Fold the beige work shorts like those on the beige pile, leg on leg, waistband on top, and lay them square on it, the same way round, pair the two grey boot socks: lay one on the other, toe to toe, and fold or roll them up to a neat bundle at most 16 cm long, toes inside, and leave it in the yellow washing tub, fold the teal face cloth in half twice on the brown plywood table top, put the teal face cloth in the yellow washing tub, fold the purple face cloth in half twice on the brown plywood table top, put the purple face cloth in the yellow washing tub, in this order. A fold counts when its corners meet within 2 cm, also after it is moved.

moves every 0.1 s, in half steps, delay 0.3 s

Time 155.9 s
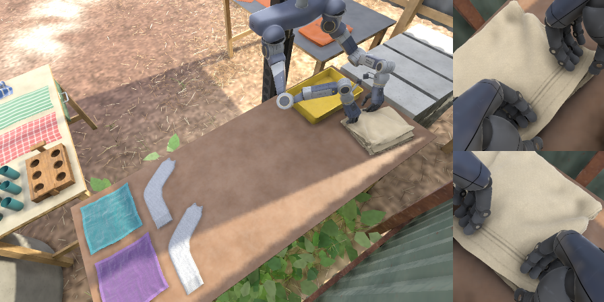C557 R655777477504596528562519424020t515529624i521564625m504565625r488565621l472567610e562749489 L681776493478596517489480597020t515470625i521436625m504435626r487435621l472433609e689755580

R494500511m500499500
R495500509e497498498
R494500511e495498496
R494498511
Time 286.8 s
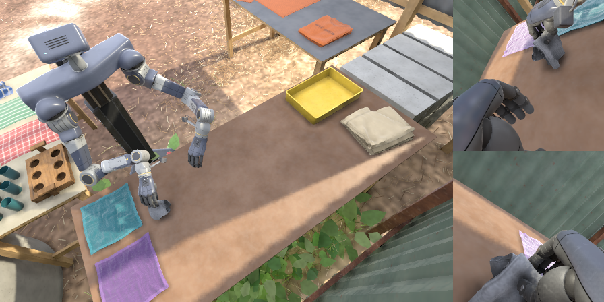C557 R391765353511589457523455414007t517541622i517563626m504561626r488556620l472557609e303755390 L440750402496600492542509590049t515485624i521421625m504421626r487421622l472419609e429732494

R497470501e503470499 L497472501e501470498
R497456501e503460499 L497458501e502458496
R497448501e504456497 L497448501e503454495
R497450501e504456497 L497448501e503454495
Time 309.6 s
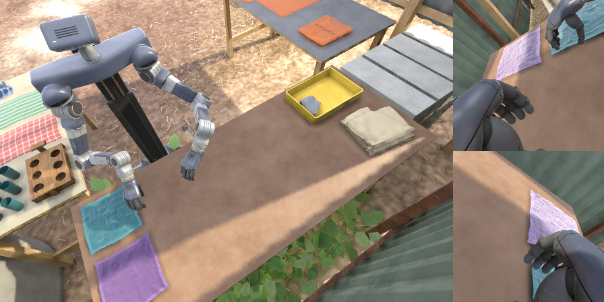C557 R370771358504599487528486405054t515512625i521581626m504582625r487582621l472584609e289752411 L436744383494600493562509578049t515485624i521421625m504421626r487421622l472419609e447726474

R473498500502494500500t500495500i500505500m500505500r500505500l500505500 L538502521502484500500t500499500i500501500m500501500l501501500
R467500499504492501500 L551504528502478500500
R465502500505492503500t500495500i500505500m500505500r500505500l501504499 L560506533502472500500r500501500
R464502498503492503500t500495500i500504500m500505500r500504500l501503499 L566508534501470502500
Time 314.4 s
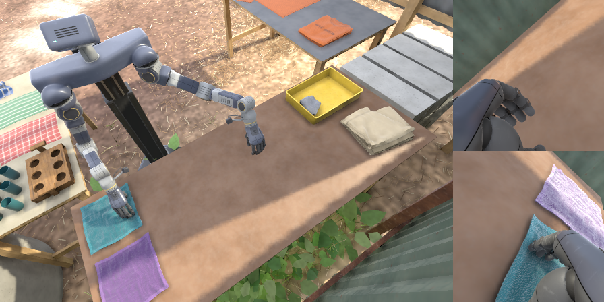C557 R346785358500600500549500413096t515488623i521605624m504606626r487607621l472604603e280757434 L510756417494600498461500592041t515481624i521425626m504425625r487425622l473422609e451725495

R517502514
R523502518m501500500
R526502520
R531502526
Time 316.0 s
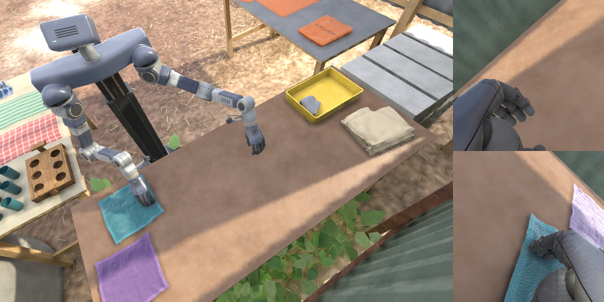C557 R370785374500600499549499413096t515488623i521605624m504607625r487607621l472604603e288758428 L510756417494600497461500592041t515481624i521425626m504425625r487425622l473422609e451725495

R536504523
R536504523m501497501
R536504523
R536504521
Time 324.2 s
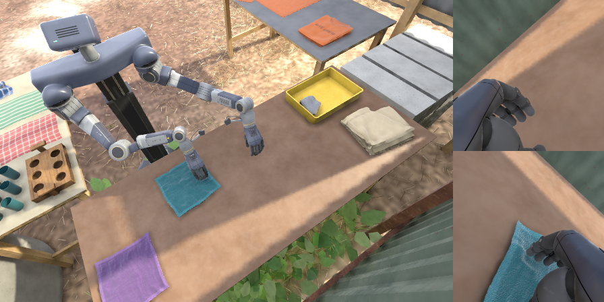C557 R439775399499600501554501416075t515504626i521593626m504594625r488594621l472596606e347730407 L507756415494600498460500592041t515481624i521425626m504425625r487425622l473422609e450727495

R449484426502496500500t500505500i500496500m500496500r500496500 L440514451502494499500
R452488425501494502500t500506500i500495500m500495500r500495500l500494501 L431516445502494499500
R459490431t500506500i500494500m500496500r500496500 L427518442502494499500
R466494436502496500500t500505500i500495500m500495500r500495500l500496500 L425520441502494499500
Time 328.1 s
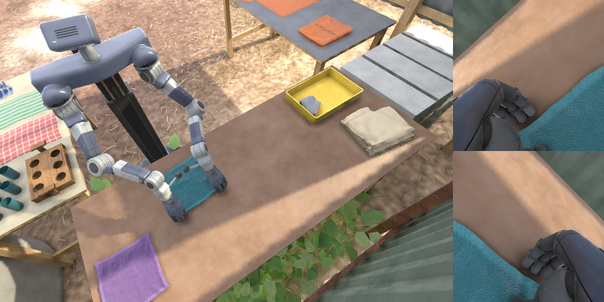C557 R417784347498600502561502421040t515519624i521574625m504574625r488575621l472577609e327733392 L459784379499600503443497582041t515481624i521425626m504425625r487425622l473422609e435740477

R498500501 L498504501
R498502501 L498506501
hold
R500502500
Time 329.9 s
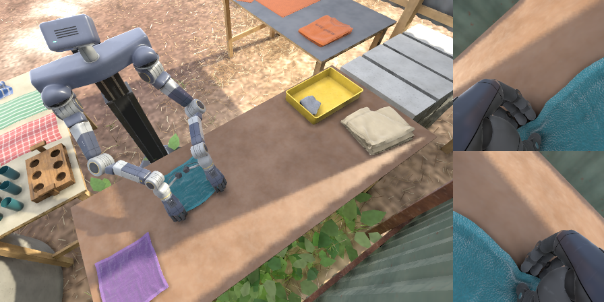C557 R417785347498600502561502421010t516541619i521563623m504568623r488569621l472571609e326733392 L459786379499600502443498582011t516460620i521436624m504432624r487431622l472429609e434741478

R495500505t501507498m500496500r500494500l500494500 L494506509t502489496i500514496m500506499r500504500l500504500
R494502507t501506498i499489497m500497501r500495500l500495500 L494506509m500507499r500504500l500504500
R494504507t501506498r500496500l500496500 L492506508t502486494i500516495m500508498r500504500l500504500
R494506507m500498500r500496500l500497500 L492508508m500508498r500504500l500504500
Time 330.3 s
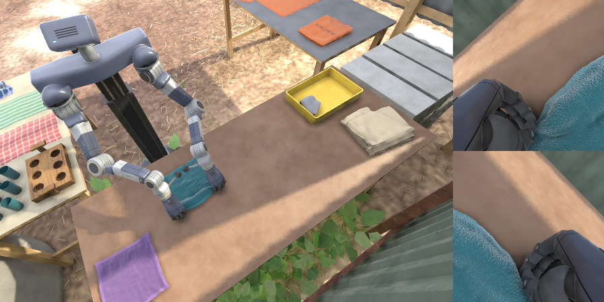C557 R416786348498600502561502421000t517552616i521559623m504557622r488562622l472564609e325734393 L458786380499600502443498582000t517450617i520440623m505438623r487438622l472436609e434742479

R494506507t501509496i499486496m500497499l500497500 L494508507t502484491i499517494m500509497r500503500l500503500
R492506506t502512494i499484495m500496499r500498500 L494508509t502482490i499519493m501510497r500503500l500503500
R492508506t502515492i499482494m500495499r500498500l501498500 L494510509t502481489m501510496r500503500
R492508506t503518490i500481492m500494498r500498500l501498500 L493510511t503480489i500520492m501510496l500502500
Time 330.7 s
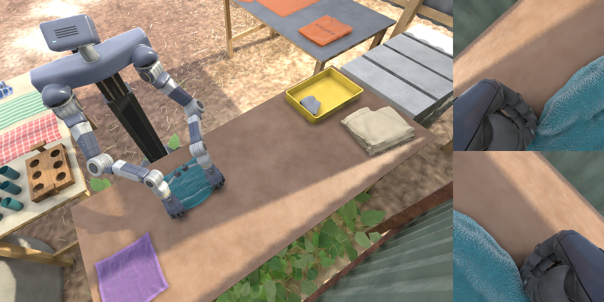C557 R416785349499600501561502421000t517552617i520558624m504555623r488556622l472558609e324735393 L458785381499600501443498582000t517450618i520441624m504441624r487443622l472441609e433742480

R492508506t504519489i500479491r500498500l500498500 L493508511t502480488i500521491m500510496r500502500l500502500
R492508506t504519489m501494498r500498500l500498500 Lt502480488i499522491r500502500l500503500
Rt503519489r500498500l500498500 Lm500507497r500502500
Rr500498500l500498500 Lt503482489r500502500
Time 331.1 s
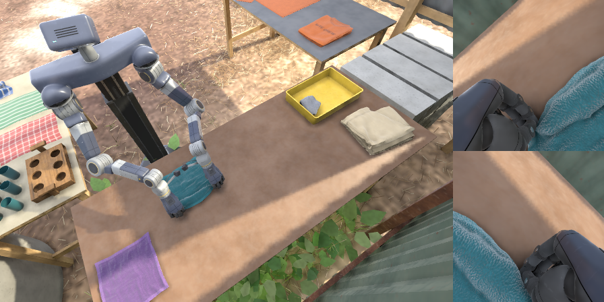C557 R415785350499600501561501421000t516553617i522557625m504552622r488554622l473556609e323736393 L457785382499600501443498582000t518447618i522442625m504444624r487446622l472444609e433743481

Ri495482492m500495498r500498500l500498500 Lt503481489i497522491r500502500l501501500
Rt504517489m500494497
Ri496481492 L495508503i497522490m501503499l500501500
Rt505518489i498480491r500499500l500499500 Lt504480488i499523490m501504499r500501500l500502500
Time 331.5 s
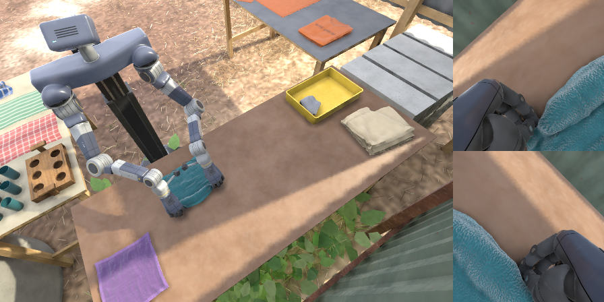C557 R415785350499600501561502421000t515556617i523554624m504551623r488551622l472553609e323736393 L457785382499600501443498582000t516446618i522443625m504451621r487448622l472446609e433743481

hold
Rt505518489i497481491m501494497 Lt504480487m500505498r500501500
Rm501493497r500499500l500499500 Lt504479487i498523490r500501500l500501500
Li499524489
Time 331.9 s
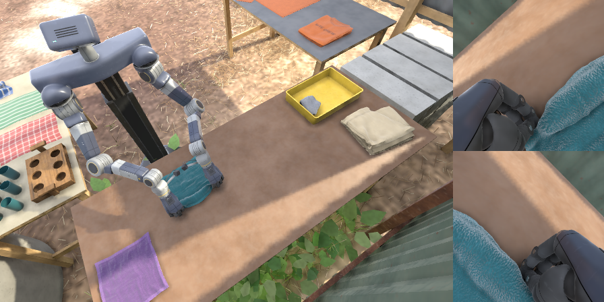C557 R414786350499600501561502421000t515558617i524551624m504551623r488550622l472552609e323736393 L456785382499600501443498582000t516446618i521443626m505451622r487450622l472448609e433743481

R500500500500500500500 L498500500500500500500r500501500
hold
hold
hold
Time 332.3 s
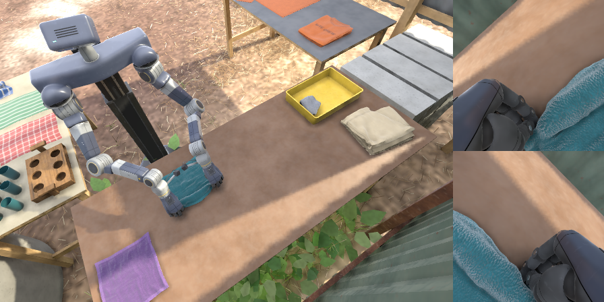C557 R414786350499600501561502421000t514558616i521551624m504551623r488549622l472551609e323736393 L457785382499600501443498582000t515446618i522444626m504452622r487450622l472449609e433743481

hold
R500498500t505514491i499485493m501494497 L500498500
R500494498t505510494i499487494m501495498 L500494498
R501490496t504503499i500491497m501497499r500502500l500502500 L501488494t503487493i498518492m500501499r500498500l500498500
R503484495t503488505i500501500m501503501r499507500l500505500 L504484493t501505502i499507497m500495502r500493500l500494500
R504480493t501478507i500508501m500507501r500508500l502506499 L503480495t500519506i499498500m500489503r500489500l500491500
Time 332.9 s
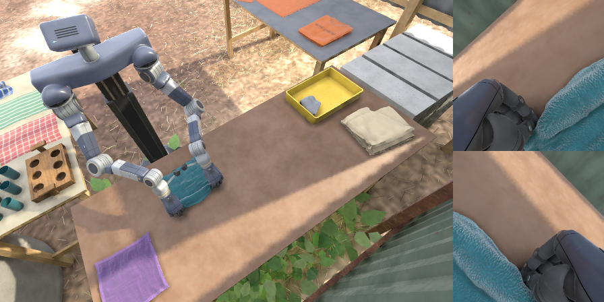C557 R415785350499600502561502421000t513558616i520551624m503552623r488549622l472551609e323736393 L457785382499600502443498582000t515446618i522444626m504452622r487451622l472449609e433743481

R504480493t501478507i500507501m500507501r500507500l500506500 L503480495m500491503r500492500
R503484497t501475508i500510502m500510502r500508500l500509500 L503482495t499519505i499495500m500490502r500493500l500492500
R500484498498500500500t501476508i499508502m500509502r500505500 L501486496498500500500t500508501i500497499m500496500r500497500l500496500
R499484498497500497500t501471508i500513501m500513502r500508500l500508500 L500486500497500497500t500510500i500492500m500492500r500492500l500492500
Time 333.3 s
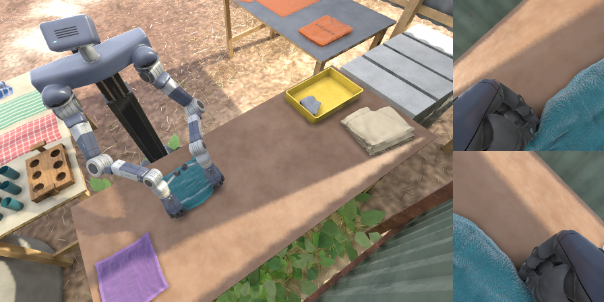C557 R416782348499600502561502421000t514556616i522553624m503553623r488557622l473557609e324734392 L458781380499600502443498582001t515459623i521442626m504443625r487441622l472441609e434741479

R499484498495500495500t501476508i500508502m500509503r500502500l500502500 L500486500495500497500t500503500i500498500m500497500r500498500l500497500
R500486500495500495500t500482502i499511500m501510501r500508500l500509500 L498488501495500497500t500510500i500491500m500491500r500491500l500491500
R500488502495500497500t500495500i499503500m501503500r500503500l500504500 L500488502495500495500t500504500i500497500m500497500r500497500l500496500
R498490501495500497500t500489500i499510500m500510500r500510500l500510500 L500490502495500495500t500510500i500490500m500490500r500490500l500490500
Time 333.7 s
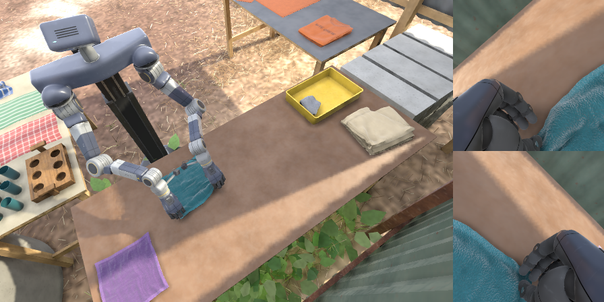C557 R416779348500600500561500421014t515535623i522563625m503563625r488565622l473566609e324734392 L458779380500600500443500582019t515470624i521436625m504436625r487435622l472434609e435741479

R498490501495500497500t500497500i500502500m500503500r500502500l500502500 L500490502495500497500t500503500i500497500m500497500r500497500l500497500
R498494501497500497500t500492500i500507500m500507500r500507500l500507500 Lt500507500i500493500m500493500r500493500l500494500
R498496501 L498496501499500498500
Rm500504500
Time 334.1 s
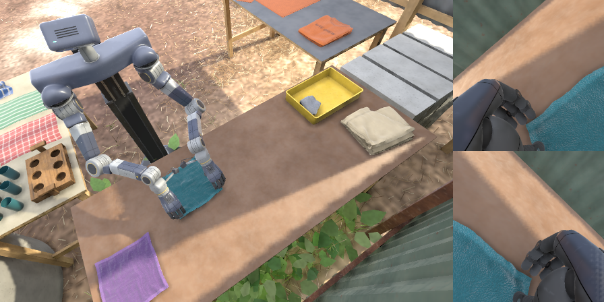C557 R417776347503600496561495421034t515523624i521571625m504572625r488572622l472574609e323735392 L459776380503600496443505582035t515478624i521428625m504428625r487427622l472425609e434742480

L498498500
hold
hold
R500500498 L500500498500500502500i500501500r500501500
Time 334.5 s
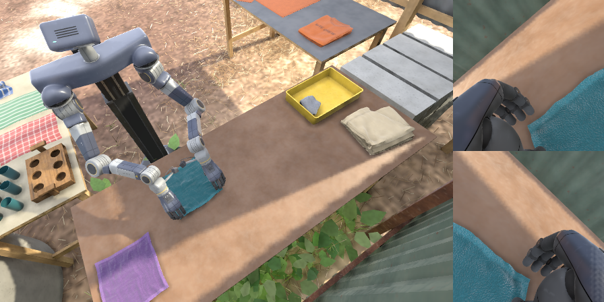C557 R417776347504600495561494421044t515517624i521576625m504577625r487577622l472579609e322735392 L459776380504600495443507582044t515483624i521423625m504423625r487423622l472421609e434742481

R504504493 L506504493
R507508489502500500500 L509508490501500502500
R507512487503500503500 L509512488503498503500t500499500
R507514489503500503500 L509514490505498503500
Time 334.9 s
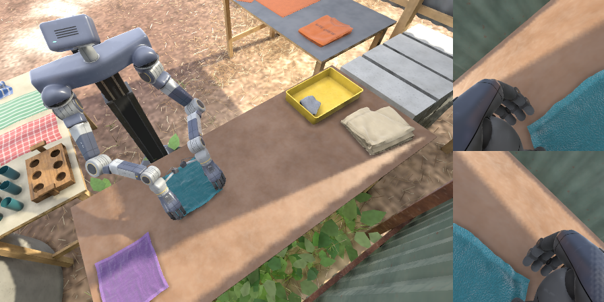C557 R417776347504600495561494421045t515517624i521576625m504577625r487577622l472579609e323735392 L459776379503600495443506582045t515483624i521424626m504423625r487423622l472421609e434742480

R506516491503500503500 L506514491
R501518496 L503516497502500500500
R498516500 L498518500
R498516500 L498516501
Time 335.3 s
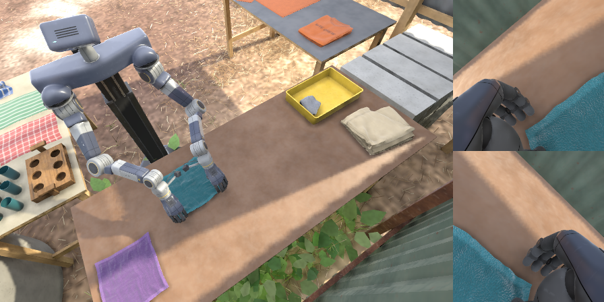C557 R419780344502600498561497421045t515517624i521576625m504577625r487577622l472579609e327732391 L462780376501600498442502582044t515483624i521424626m504423625r487423622l472421609e435740476

R500512500 L498512501
hold
hold
hold
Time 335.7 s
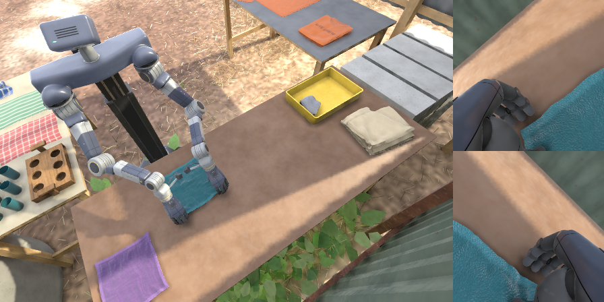C557 R419783344501600498561498421045t515517624i521576625m504577625r487577622l472579609e327732392 L462783376501600498442502582044t515483624i521424626m504423625r487423622l472421609e435740476

L500500500
R498500501 L500502500
R498502501 L498502501
L498502501
R498500501 L498504501
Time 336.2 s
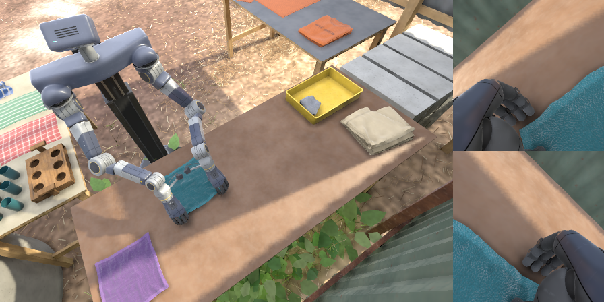C557 R419784344501600498561498421045t515517624i521576625m504577625r487577622l472579609e328733392 L462784376501600498442502582044t515483624i521424626m504423625r487423622l472421609e434740476

R498500501 L498504501
L498504501
R498502501 L498506501
hold
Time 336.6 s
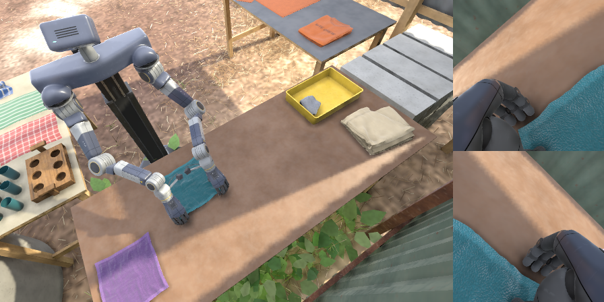C557 R419784344501600498561498421045t515517624i521576625m504577625r487577622l472579609e328733392 L462785376501600498442502582044t515483624i521424626m504423625r487423622l472421609e434741476

L500506502t501500500
Rt500501501
R498502501
Lt501500501
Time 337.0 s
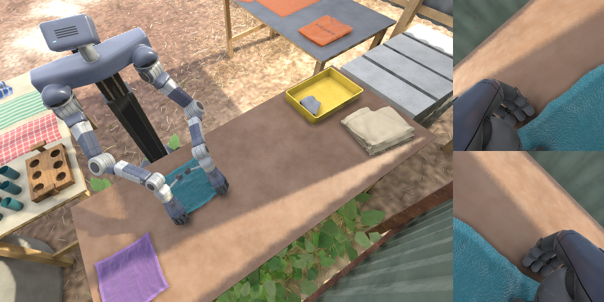C557 R419785344501600498561497421045t515517624i521576625m504577625r487577622l472579609e328733392 L462785376501600498442502582044t514483624i521424626m504423625r487423622l472421609e434740476

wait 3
Rt500501500r500497500l500497500 Lt501499500r500503500l500503500
Rt501506499i500497500m500499500r500494500l500494500 L497506503t501494499i500503499m500502499r500506500l500506500
R497504503t500503500m500497500r500497500l500498500 L497506505t500496500i500504500m500504500r500503500l501503500
R495504503t501507499i500497500m500498500r500496500l500497500 L497506505t501493499i500503500m500502500r500503500l501503500
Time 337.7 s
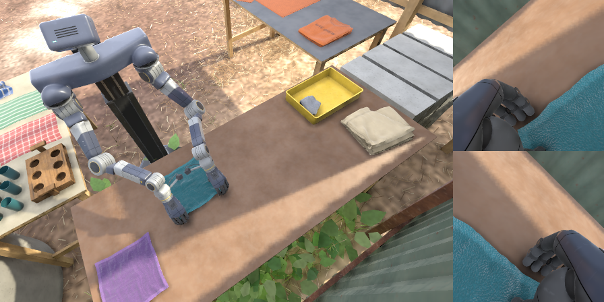C557 R419785344501600498561498421044t515518625i521576625m504577625r487577622l472579609e328733392 L462785376501600498442502582044t515483625i521424626m504423625r487424622l472422609e434740476

R495502503t501516497i500493499m500496499r500497500l500497500 L497506505t501484497i500507499m500504499r500502500l500502500
R495502503t500501500i500499500m500499500r500497500l500496500 L497506505t500498500i500501500m500501500r500503500l500503500
R495502503t501508498i500494499m500496499r500496500l500496500 Lt501488498i500507499m500504500r500504500l500504500
R495500505t501516495i500489498m500493499r500496500l500496500 L495504505t503477492i500514496m500508498r500504500l500504500
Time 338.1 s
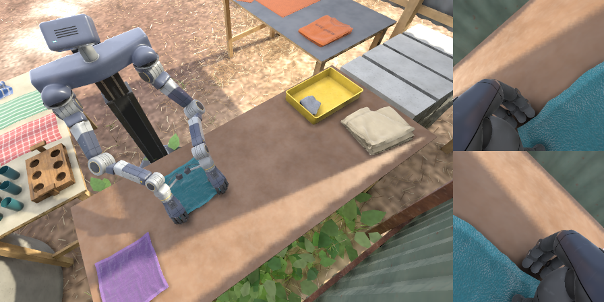C557 R419785344501600498561498421032t515526624i521572625m504574625r488571622l472573609e327733392 L461785376501600499442502582033t515476624i521429625m504427625r487429622l473427609e434741476

R495502505t503528489i499483495m500490497 Lt504467486i499519494m500512497r500504500l500504500
R497500503t503527488i499484495m500490497r500497500l500497500 L495504505t503476490i499514496m500510498r500504500l500504500
R497498503t502515494m500493499r500496500l500496500 Lt501487495r500504500l500505500
R495500505t501507498i500491497r500496500l500495500 L497502505t501490496i500510498r500505500l500505500
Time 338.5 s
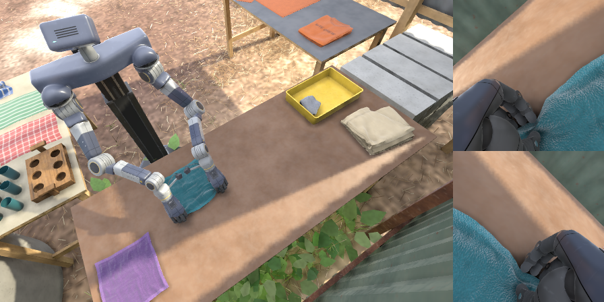C557 R418785345501600498561498421004t517544618i521559623m504566623r488567622l472569609e326734393 L461786377501600499442502582003t517456618i521440622m504435623r487434622l472432609e433742477

R495502505t501505499i500490497m500497500r500495500l500495500 L496504507t501492497m500502500r500505500l500505500
R497502505t500502500i500491498m500498500r500496500l501496500 Lt501495498i500509498r500504500
R497502505t500500501i500494499r500496500l501496500 L494506507t500494498r500503500l500503500
R495504505t500500501i500495499m500499501r500497500 L494506507i500509498m500502500
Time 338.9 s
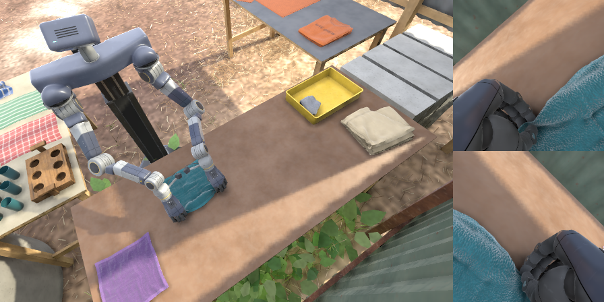C557 R418785345502600498561497421000t517550617i521559623m504560623r488562622l472564609e326735393 L460786377501600498442502582000t516455619i520440624m504440623r487439622l472437609e433742478

R495504505t501499501i500496499l500498500 L494506507t500494498
Rt500497502i499496499m500500501r500498500l500498500 Lt500495499r500501500l500501500
Rt500494503i499498500m500501501r500498500 Lt500497499i500507498m501501500r500502500l500502500
Rt500493503i500499500 L497508503t500499501i500506499
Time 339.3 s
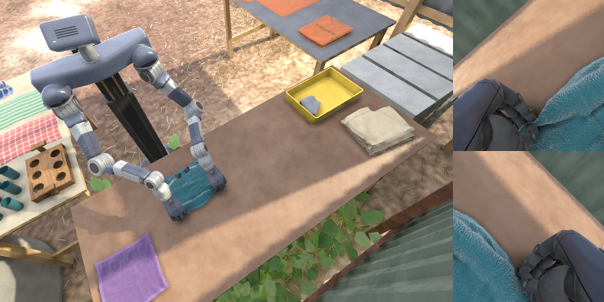C557 R417785346502600498561497421000t516549619i521557624m504558623r488557622l473559609e325735393 L460785378501600497442503582000t517456620i520440624m504441623r487442622l472441609e433743479

Rt500492503m500501501l500499500 Lt499502501i500505499m500500501
Rt500493503i500500501r500499500 Lt499503502i500504500
R498506501t500494503i500501501m500502501 Lt499504501i500503499r500501500l500501500
Rt500494502 Lt499504501
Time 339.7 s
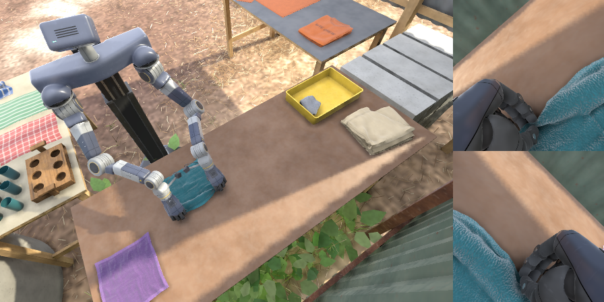C557 R417785346502600498561497421000t515545621i521557624m504558624r488556622l473558609e325735393 L460785378501600497442503582001t517457621i521441625m504441624r487444622l472442609e432743479

Lt499500500i500504499m500501500r500502500l501501500
R496504501t500493502i500503501r500502500l500502500 Lt500495499i500506499m500502500
R498502501t500491502i500505501m500503501r500506500l500506500 Lm500502499
R498498501502500500500t500491502i500505501r500507500l500507500 L497508503t500494498i500506498m500502499l500501500
R498492500t500490501i500506500m500503500r500507500l500506500 L497506503t500494498i500507498m500502499
